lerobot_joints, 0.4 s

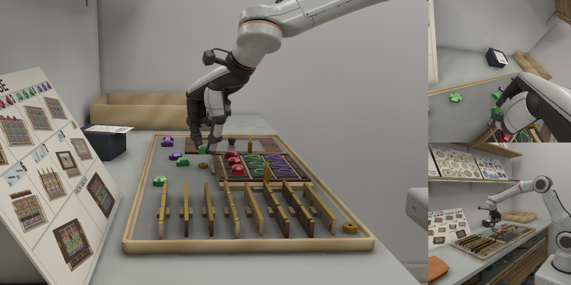R joints -6 20 92 -59 64 65, 709 -47 89, 3 -1 -100, 56 -83 2, 11, tips 21 44 177, 22 88 178, 9 63 95, -14 58 84, -31 58 76. Torso joints 373. Base. Camera 765 954 332, -7 -97 -23, -100 7 2
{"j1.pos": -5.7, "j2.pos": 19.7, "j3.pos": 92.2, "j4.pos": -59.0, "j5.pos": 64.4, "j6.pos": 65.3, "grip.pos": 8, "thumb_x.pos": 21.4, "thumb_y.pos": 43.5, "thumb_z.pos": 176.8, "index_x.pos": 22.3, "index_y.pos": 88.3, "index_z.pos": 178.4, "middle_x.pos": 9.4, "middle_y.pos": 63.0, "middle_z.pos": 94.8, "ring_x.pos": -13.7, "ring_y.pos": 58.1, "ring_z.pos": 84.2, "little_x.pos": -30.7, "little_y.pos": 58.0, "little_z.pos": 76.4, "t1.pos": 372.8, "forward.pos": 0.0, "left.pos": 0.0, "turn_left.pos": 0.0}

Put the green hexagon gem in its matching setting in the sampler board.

{"j1.pos": -5.4, "j2.pos": 6.0, "j3.pos": 110.5, "j4.pos": -60.2, "j5.pos": 62.7, "j6.pos": 71.1, "grip.pos": 0, "thumb_x.pos": 21.7, "thumb_y.pos": 49.4, "thumb_z.pos": 175.5, "index_x.pos": 22.8, "index_y.pos": 83.6, "index_z.pos": 176.7, "middle_x.pos": 9.3, "middle_y.pos": 62.9, "middle_z.pos": 94.3, "ring_x.pos": -14.3, "ring_y.pos": 59.1, "ring_z.pos": 83.7, "little_x.pos": -30.2, "little_y.pos": 58.0, "little_z.pos": 76.5, "t1.pos": 372.7, "forward.pos": 0.0, "left.pos": 0.0, "turn_left.pos": 0.0}
